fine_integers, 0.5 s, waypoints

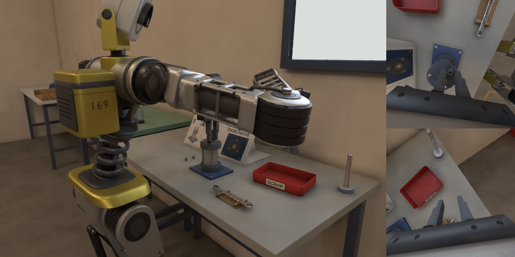R 362 -375 199, 37 -18 -91, -44 -90 0, 32. L 379 -47 154, 0 0 -100, -100 10 0, 20. Base. Camera -364 -765 473, 64 72 -26, 74 -67 -2
36187,-37515,19884,29071,-6717,6190,3245,37888,-4654,15400,-21091,23223,-1,2019,0,0,0

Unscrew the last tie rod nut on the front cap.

36181,-37530,19876,29188,-6542,6219,3245,37883,-4661,15192,-6629,30706,-7,2019,-4,-3,-1
